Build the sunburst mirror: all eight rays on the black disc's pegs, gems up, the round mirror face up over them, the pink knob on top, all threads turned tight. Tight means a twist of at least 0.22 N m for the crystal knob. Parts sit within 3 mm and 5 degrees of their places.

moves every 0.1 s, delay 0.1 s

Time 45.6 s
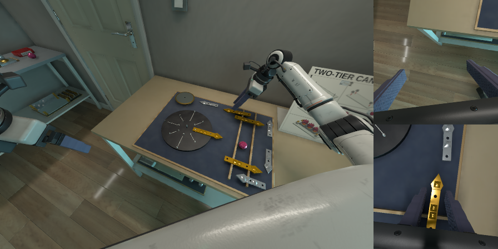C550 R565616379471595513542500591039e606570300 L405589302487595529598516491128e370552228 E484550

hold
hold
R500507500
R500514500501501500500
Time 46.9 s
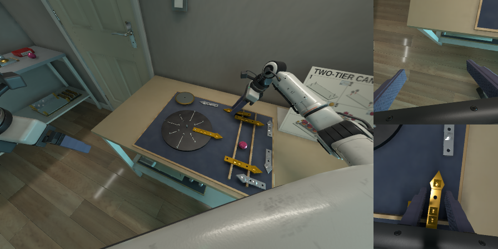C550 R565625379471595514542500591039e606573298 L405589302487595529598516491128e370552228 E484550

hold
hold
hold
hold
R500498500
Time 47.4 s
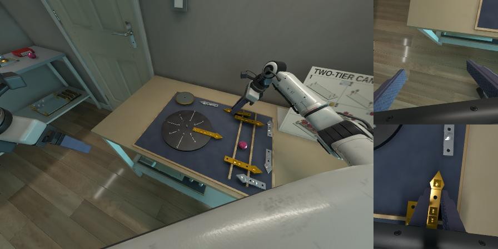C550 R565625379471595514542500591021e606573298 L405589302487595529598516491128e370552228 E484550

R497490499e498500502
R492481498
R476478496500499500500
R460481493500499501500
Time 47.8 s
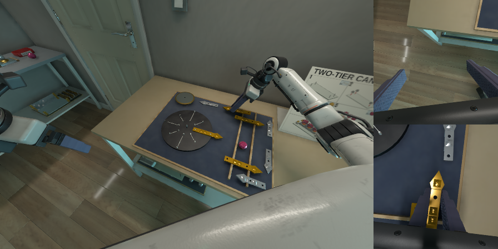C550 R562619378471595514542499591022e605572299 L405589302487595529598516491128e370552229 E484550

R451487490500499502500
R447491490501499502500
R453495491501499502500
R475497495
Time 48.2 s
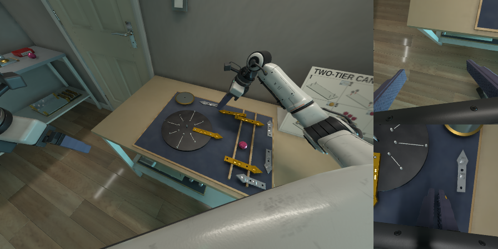C550 R540614374469594515541499591008e599574303 L405589302487595529598516491128e370552229 E484550

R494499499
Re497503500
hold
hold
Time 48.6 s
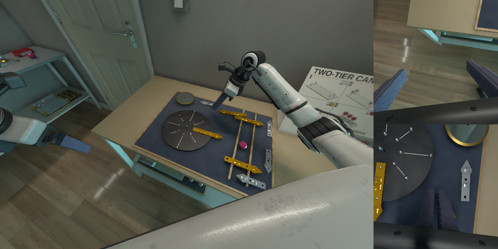C550 R537613373468594515541500591008e596575304 L405589302487595529598516491128e370552229 E484550

hold
R511499501502500497506
R523497501504499494524
R536498502503497494500
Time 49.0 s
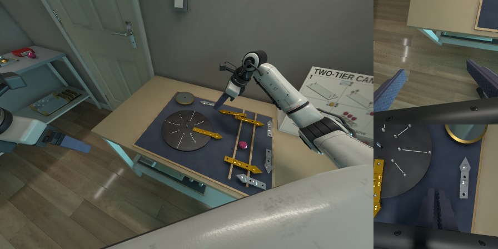C550 R540613374471594517540496591008e597575303 L405589302488595529598516491128e370552228 E484550

R545501503501496496532
R543503503498496500500
R535504502495496504500
R523506501495497504500
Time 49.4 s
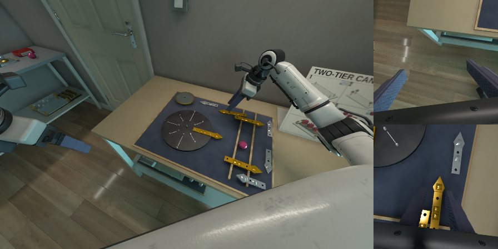C550 R558614375473595515535495594040e605571299 L405589302488595529598516491128e370552228 E484550

R512507501497499502500
R505505500499499501500
hold
hold
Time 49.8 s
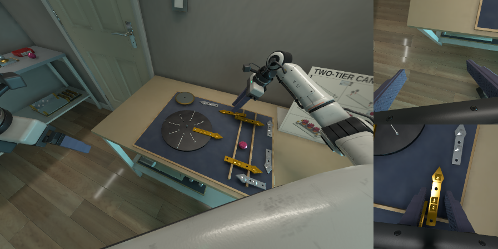C550 R563616375469594510532501595040e607570299 L405589302487595529598516491128e370552228 E484550

hold
R500507500500501499500
R500514500500502498500
R499516500
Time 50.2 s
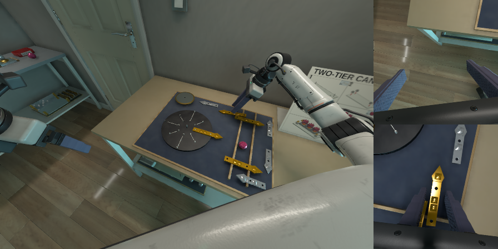C550 R563618375470595510533500594040e607570299 L405589302487595529598516491128e370552229 E484550

R500515500
R500512500
R500508501500500500469
R500505500
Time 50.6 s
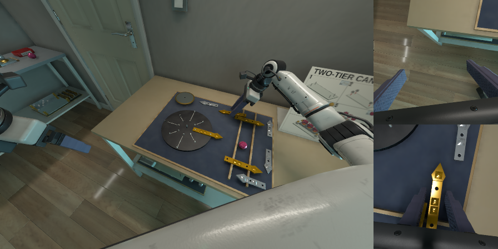C550 R563624375471595511534500594040e606572298 L405589302487595529598516491128e370552228 E484550

hold
hold
hold
hold
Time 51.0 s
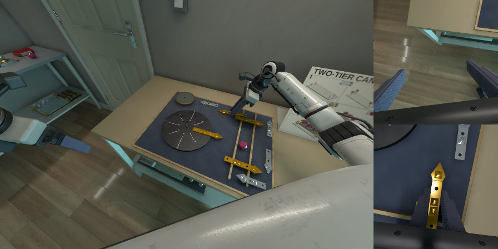C550 R563625375471595511534500594021e606573298 L405589302487595529598516491128e370552228 E484550

R499498500
R497489499e499500501
R491480498e497499503
R474478496501500501500
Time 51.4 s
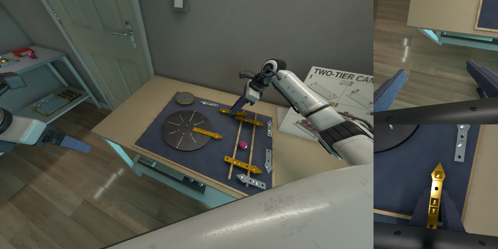C550 R562621375471595511534500594021e606572298 L405589302487595529598516491128e370552228 E484550

R456480493
R447486490500500502500
R444491490
R443495490501500502500
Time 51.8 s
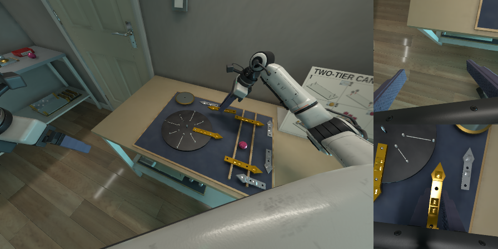C550 R546614372469595512534500594021e601573301 L405589302487595529598516491128e370552229 E484550

R443497490501500502500e472511509
R444498490500501503500e469511509
R443498490e468508509
R443499490501500502500e467506509
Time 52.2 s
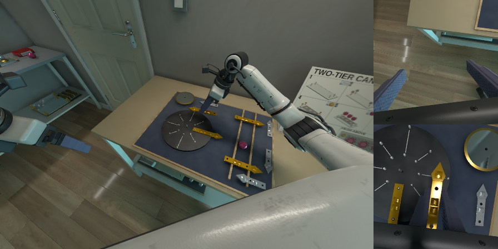C550 R517613367466593512535500594021e588577306 L405589302487595529598516491128e370552229 E484550

R443500490501500502500e466505507
R444501490501500502500e464504506
R445502490501500502500e464503504
R451504491501500502500e468503502
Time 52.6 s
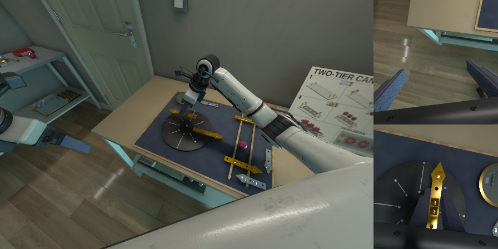C550 R495613363465593513535500594021e572579310 L405589302487595529598516491128e370552229 E484550

R460506493501500502500
R474509495
R487510497
R495507499
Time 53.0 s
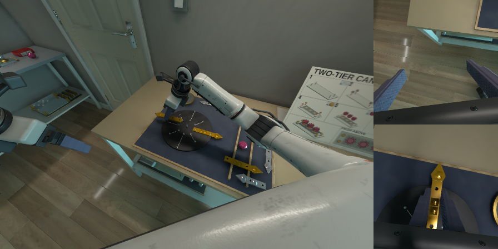C550 R476616359463592514535500594021e560580311 L405589302487595529598516491128e370552229 E484550

hold
hold
hold
R501505500
R501511500
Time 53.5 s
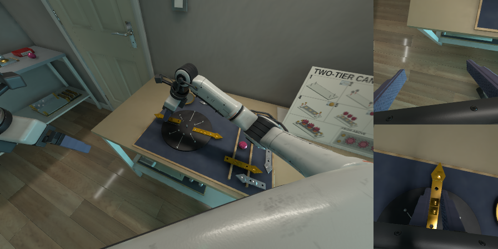C550 R476617359462592514535500594021e560581310 L405588302487595529598516491128e370552229 E484550

R501512500
R501510501
R501508501
R500507500
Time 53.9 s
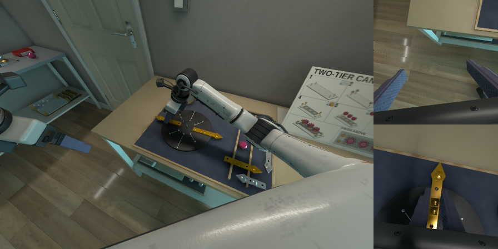C550 R476622359463592514535500594021e560582309 L405589302487595529598516491128e370552228 E484550

R500505500
R500503500
R500502500
hold
hold
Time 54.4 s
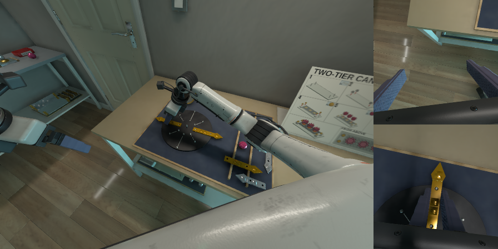C550 R476624359463592514535500594021e561583309 L405589302487595529598516491128e370552229 E484550

R500500500
hold
hold
hold
R500500500500500500514
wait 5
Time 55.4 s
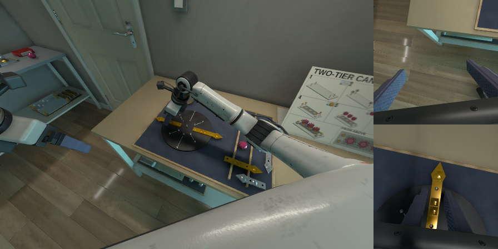C550 R476624359462592514535500594035e561583309 L405589302487595529598516491128e370552229 E484550

R500497501
R502488501
R510481506502501497500
R526479516506502493500
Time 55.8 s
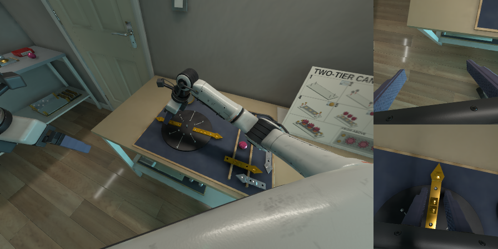C550 R477620360463592515535499594035e561582309 L405589302487595529598516491128e370552228 E484550

R539481524508502492500
R545487528507501492500
R547492530505501493503
R547496530503500495500e521492501
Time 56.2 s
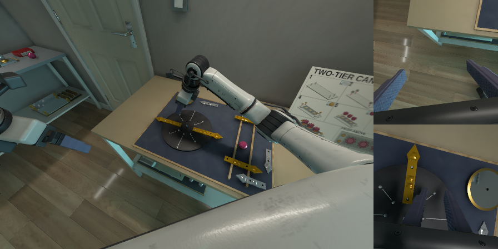C550 R492614369473593525537486592035e568576312 L405588302488595529598516491128e370552229 E484550

R546498529501499498504e521494499
R546500528498499501500e520492500
R545500528496499503500
R543502528495499504500
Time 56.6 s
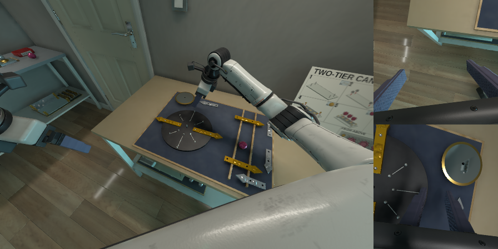C550 R515613384475594525535485592039e577573313 L405589302488595529598516491128e370552228 E484550

R540504526494498505500
R534506522493498506500
R525508516495498506500
R514511509497499503500
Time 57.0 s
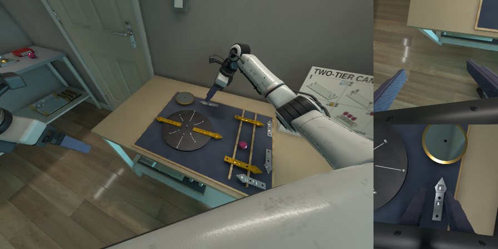C550 R530614393468593515534496594039e580566315 L405589302487595529598516491128e370552228 E484550

R507511504499500501500
hold
R501502500
hold
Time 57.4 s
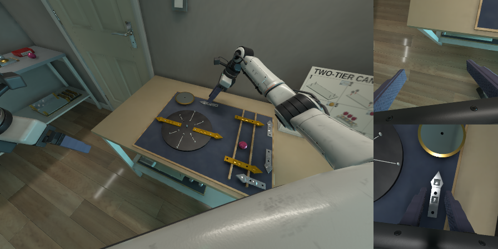C550 R534618396464593512533500595039e579565316 L405589302487595529598516491128e370552228 E484550

hold
R501507500
R501514500
R500516500
R500514500
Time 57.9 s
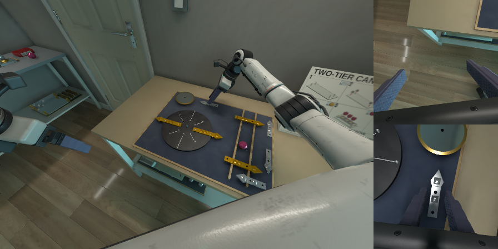C550 R535621396464593512533500594039e579566316 L405589302487595529598516491128e370552229 E484550

R500511500
R500508500500500500470
R500504500
hold
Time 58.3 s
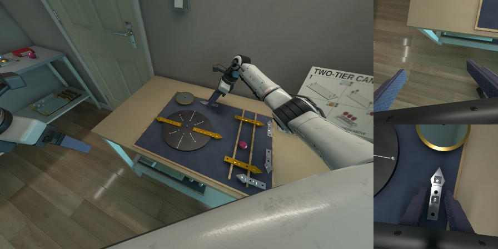C550 R535626396464593512533500595039e578568315 L405589302487595529598516491128e370552228 E484550

R500500500
hold
hold
R500498500
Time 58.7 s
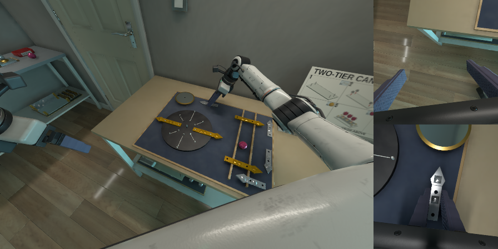C550 R535626396464593512533500595021e578568315 L405589302487595529598516491128e370552228 E484550

R499489498
R495478494500498500500
R483474482500493500500
R470476469499488500500e502506497
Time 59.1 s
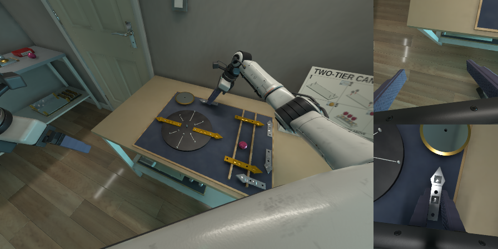C550 R533620394464593512530499595021e579567315 L405589302487595529598516491128e370552228 E484550

R463483461499485500500e498510496
R460489458499483500500
R459494457499482500500
R458497456499483500500
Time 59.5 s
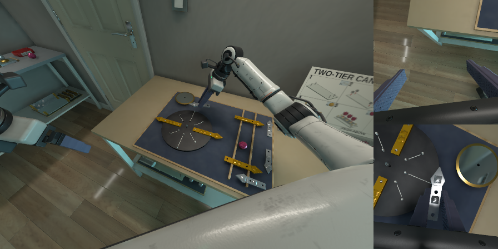C550 R516613377463593503507499600021e580570313 L405589302487595529598516491128e370552229 E484550

R458498456499483501500
R459499457499483501500
R459501457499483500500e480509499
R460502458500483500500e477509499
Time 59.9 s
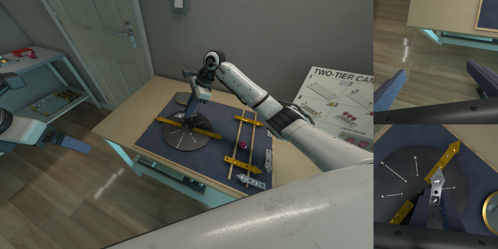C550 R498612357463593493481500598021e575574313 L405589302487595529598516491128e370552228 E484550

R465504463500485500500e479508499
R472506470500488500500
R481510481499492501500
R490511491499496501500
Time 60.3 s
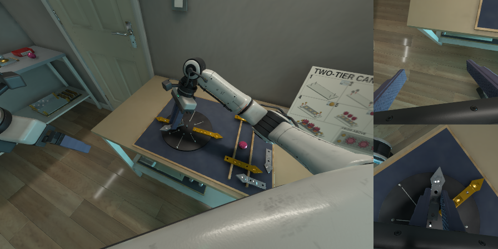C550 R483614342466593486461500592021e566577312 L405588302487595529598516491128e370552229 E484550

R496507496
hold
hold
hold
R500505501
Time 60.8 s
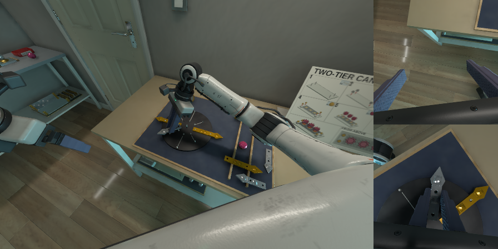C550 R482617340466593484459500591021e564578312 L405588302487595529598516491128e370552229 E484550

R500511501
R500512501
R500510501
R500508500
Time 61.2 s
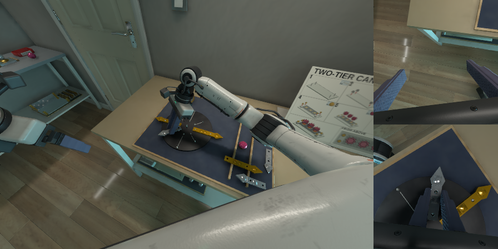C550 R482620341466593484459500591021e564579311 L405588302487595529598516491128e370552229 E484550

R500506500
R500504500
R500503500
hold
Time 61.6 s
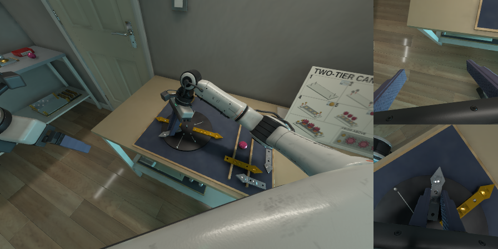C550 R482623341466593484459500591021e565580310 L405588302487595529598516491128e370552229 E484550

hold
hold
R500500500500500500514
hold
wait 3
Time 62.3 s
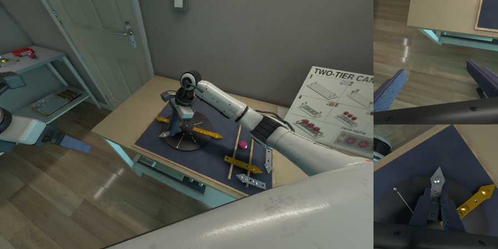C550 R482624341466593484459500591021e565580310 L405588302487595529598516491128e370552229 E484550

hold
R502495500501500499500
R505485501502501498500
R518480504504505496500
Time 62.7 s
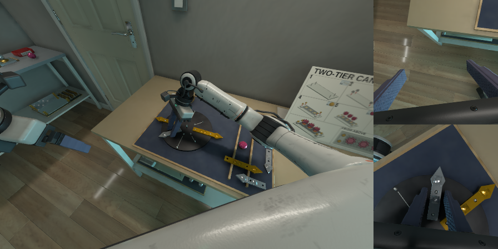C550 R482624341466593485459500591035e565580310 L405588302487595529598516491128e370552229 E484550

R536481508508510494500
R550485510511513492500e536498495
R555490511510515493500e539499491
R556494512509515495497e541497488
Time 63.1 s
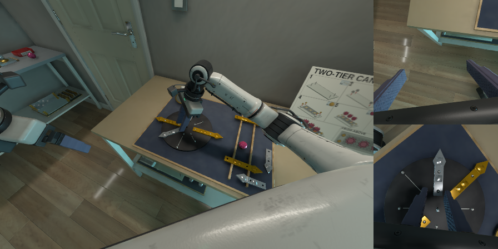C550 R496615344473596500472492596035e575578310 L405588302488595529598516491128e370552229 E484550

R557496512508515496500e542496485
R556497512506515498500
R555498512504514500500
R554499511502513501500
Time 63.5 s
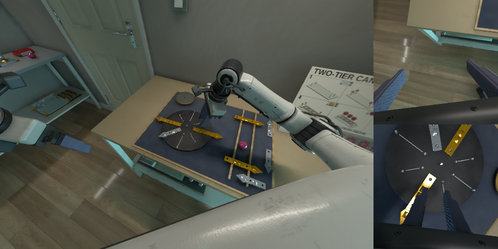C550 R518613349480597516491482598032e595576303 L405588302488595529598516491128e370552228 E484550

R554499511500513503500
R554499511499513504500
R554500511497513505500
R553501511495512507500e528484475
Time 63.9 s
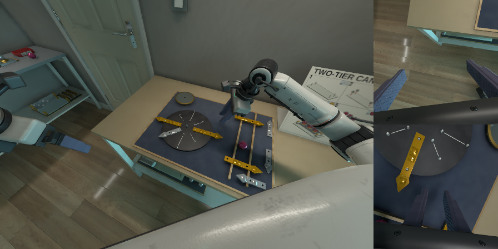C550 R546612354481595523515480597032e613570292 L405588302488595529598516491128e370552228 E484550

R552501512494511508500
R548502510493510508500
R541503508493509507500
R530504507494506505500
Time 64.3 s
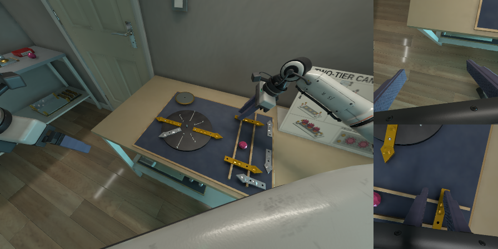C550 R569612359473594518533491594032e624563283 L405588302488595529598516491128e370552228 E484550

R519506504496504503500
R510505502498502501500
R504503501
R501501500500500500500
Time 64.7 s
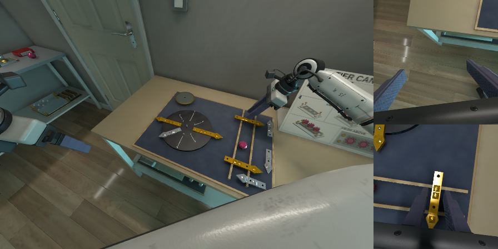C550 R578614361468594514540500592032e625562282 L405588302487595529598516491128e370552228 E484550

hold
hold
R500507501500500500508
R500514501
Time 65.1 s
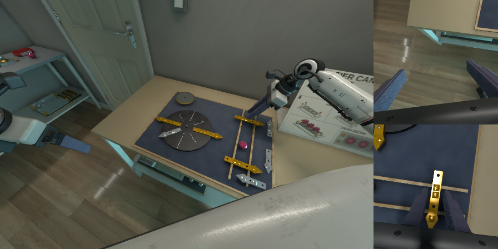C550 R578615361468594514540500592032e625562282 L405588302487595529598516491128e370552229 E484550

R499516500500501500500
R499515500
R500512500
R500508500500500500469
